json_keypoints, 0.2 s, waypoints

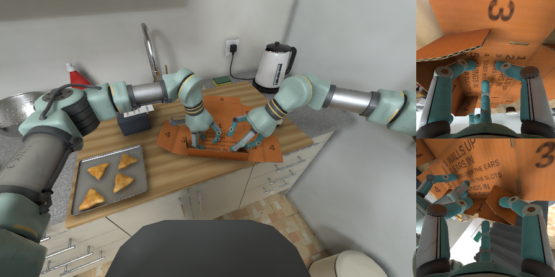R 482 -96 101, -3 59 -81, -85 -44 -29, 56, tips 0 -36 147, 32 18 147, -31 18 147. L 532 6 52, 0 -22 -98, 88 47 -11, 42, tips 0 29 146, 25 -14 146, -26 -15 147. Base. Head 0 47. Camera 104 -1 527, 68 0 -73, 0 -100 0
{"right": {"points": [486.2, -166.4, 198.3, 514.6, -79.1, 112.2, 450.0, -112.9, 90.3], "thumb": [0.0, -35.8, 146.5], "index": [31.7, 18.4, 146.8], "middle": [-30.9, 17.9, 146.6]}, "left": {"points": [531.9, 32.7, 169.0, 559.1, 21.0, 48.6, 504.5, -8.2, 55.2], "thumb": [0.0, 28.8, 146.3], "index": [24.9, -13.6, 146.2], "middle": [-26.0, -15.3, 146.8]}, "base": [0.0, 0.0, 0.000], "head": [-0.001, 0.818]}

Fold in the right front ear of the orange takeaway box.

{"right": {"points": [474.0, -142.6, 198.0, 496.1, -53.5, 111.8, 434.1, -91.6, 90.0], "thumb": [0.0, -35.5, 146.4], "index": [31.4, 16.8, 145.9], "middle": [-31.0, 18.0, 146.6]}, "left": {"points": [532.2, 33.3, 157.9, 560.2, 22.0, 37.0, 501.3, -9.4, 45.0], "thumb": [0.0, 34.1, 148.4], "index": [28.0, -14.6, 147.2], "middle": [-26.4, -15.3, 146.1]}, "base": [-0.1, 0.0, 0.000], "head": [-0.003, 0.818]}
